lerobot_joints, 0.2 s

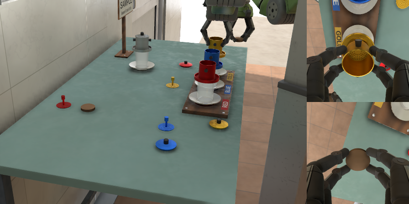R joints 27 -17 52 75 123 144 40, 418 -372 135, 0 -1 -100, 56 83 -1, 29, tips 19 -23 146, 18 23 146, -18 23 146, -18 -23 146. L joints -51 13 39 55 128 137 33, 395 -187 154, 0 0 -100, 83 56 0, 39, tips 19 27 146, 18 -28 146, -18 -28 146, -18 28 146. Torso joints 803. Base. Camera -510 994 557, 66 -62 -42, -68 -74 2
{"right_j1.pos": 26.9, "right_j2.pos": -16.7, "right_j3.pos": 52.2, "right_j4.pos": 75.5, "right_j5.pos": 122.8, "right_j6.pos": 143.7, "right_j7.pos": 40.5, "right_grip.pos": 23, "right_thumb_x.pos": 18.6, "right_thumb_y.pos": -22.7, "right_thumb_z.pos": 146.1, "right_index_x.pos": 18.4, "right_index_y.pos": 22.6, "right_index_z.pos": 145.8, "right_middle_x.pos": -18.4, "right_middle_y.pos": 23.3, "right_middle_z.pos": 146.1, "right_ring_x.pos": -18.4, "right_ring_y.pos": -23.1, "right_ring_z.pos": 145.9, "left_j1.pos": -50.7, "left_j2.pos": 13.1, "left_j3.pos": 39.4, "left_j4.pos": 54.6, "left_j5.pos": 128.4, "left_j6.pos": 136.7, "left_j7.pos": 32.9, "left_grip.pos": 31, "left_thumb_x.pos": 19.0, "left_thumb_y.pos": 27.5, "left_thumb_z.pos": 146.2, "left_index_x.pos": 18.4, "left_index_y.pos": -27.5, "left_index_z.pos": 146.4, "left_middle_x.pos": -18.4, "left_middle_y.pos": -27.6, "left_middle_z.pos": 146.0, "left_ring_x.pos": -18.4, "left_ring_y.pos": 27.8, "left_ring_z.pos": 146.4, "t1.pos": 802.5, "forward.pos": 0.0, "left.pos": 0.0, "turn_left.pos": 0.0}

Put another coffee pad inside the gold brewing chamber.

{"right_j1.pos": 26.9, "right_j2.pos": -16.7, "right_j3.pos": 52.2, "right_j4.pos": 75.5, "right_j5.pos": 122.8, "right_j6.pos": 143.7, "right_j7.pos": 40.5, "right_grip.pos": 12, "right_thumb_x.pos": 18.4, "right_thumb_y.pos": -16.4, "right_thumb_z.pos": 144.1, "right_index_x.pos": 18.4, "right_index_y.pos": 15.2, "right_index_z.pos": 143.6, "right_middle_x.pos": -18.4, "right_middle_y.pos": 14.9, "right_middle_z.pos": 143.8, "right_ring_x.pos": -18.4, "right_ring_y.pos": -16.1, "right_ring_z.pos": 143.8, "left_j1.pos": -50.7, "left_j2.pos": 13.4, "left_j3.pos": 37.7, "left_j4.pos": 55.0, "left_j5.pos": 129.9, "left_j6.pos": 134.7, "left_j7.pos": 34.3, "left_grip.pos": 19, "left_thumb_x.pos": 18.8, "left_thumb_y.pos": 22.5, "left_thumb_z.pos": 145.2, "left_index_x.pos": 18.4, "left_index_y.pos": -18.7, "left_index_z.pos": 144.4, "left_middle_x.pos": -18.4, "left_middle_y.pos": -19.3, "left_middle_z.pos": 144.2, "left_ring_x.pos": -18.4, "left_ring_y.pos": 19.1, "left_ring_z.pos": 144.5, "t1.pos": 802.6, "forward.pos": 0.1, "left.pos": 0.2, "turn_left.pos": 0.0}
